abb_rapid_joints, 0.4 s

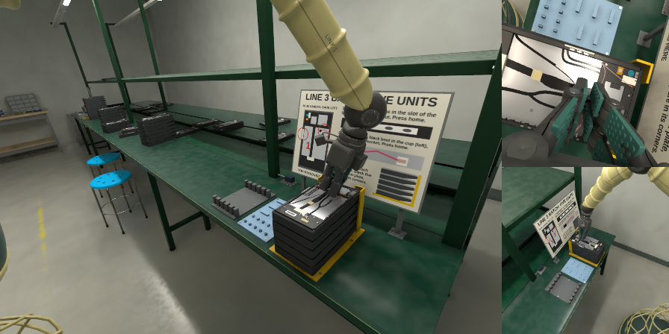R joints 121 7 -24 90 51 -48 42, 776 -425 162, 6 31 -95, 98 -20 0, 8. Torso joints 724. Camera 192 -614 503, 71 57 -41, 59 -80 -9
MoveAbsJ [121.0,6.8,-24.0,90.4,51.0,-47.9,42.2], vmax, fine, tool0;
g_MoveTo 7.7;
Set_torso [724.4];

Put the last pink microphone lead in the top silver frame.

MoveAbsJ [121.4,4.5,-25.5,91.5,50.2,-46.3,43.5], vmax, fine, tool0;
g_MoveTo 9.0;
